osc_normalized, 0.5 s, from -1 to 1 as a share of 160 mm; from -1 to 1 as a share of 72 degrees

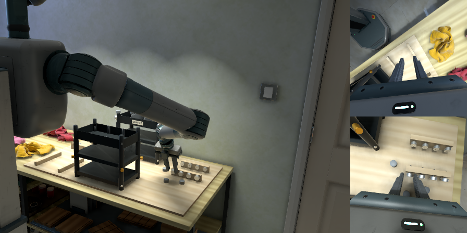R 691 -259 836, 40 1 -92, 0 -100 0, 34. L 461 418 1013, 0 0 -100, 42 91 0, 32. Base. Camera -626 -879 1511, 87 41 -26, 44 -90 5

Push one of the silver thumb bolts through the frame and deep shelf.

[0.017, -0.007, -0.053, -0.003, -0.005, -0.001, 0.99, 0.000, 0.000, 0.000, 0.000, 0.000, 0.000, 0.50, 0.000, 0.000, 0.000]
